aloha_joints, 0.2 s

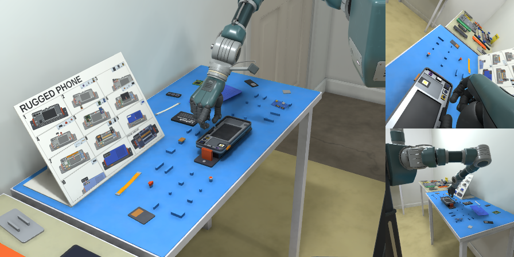R joints 95 50 -126 114 65 -21 19, 470 -72 59, 2 4 -100, 54 84 5, 12, tips 17 28 106, 17 66 107, 6 43 74, -10 40 66, -21 39 59. Torso joints 702. Base. Camera 423 1212 799, 7 -86 -50, -100 -6 -3
[1.660, 0.880, -2.193, 1.991, 1.137, -0.365, 0.338, 0.12, 0.017, 0.028, 0.106, 0.017, 0.066, 0.107, 0.006, 0.043, 0.074, -0.010, 0.040, 0.066, -0.021, 0.039, 0.059, 0.702, 0.000, 0.000, 0.000]

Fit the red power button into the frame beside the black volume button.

[1.693, 0.814, -2.168, 1.961, 1.205, -0.392, 0.340, 0.04, 0.017, 0.032, 0.105, 0.018, 0.062, 0.106, 0.006, 0.043, 0.073, -0.010, 0.040, 0.065, -0.021, 0.039, 0.058, 0.702, 0.000, 0.000, 0.000]
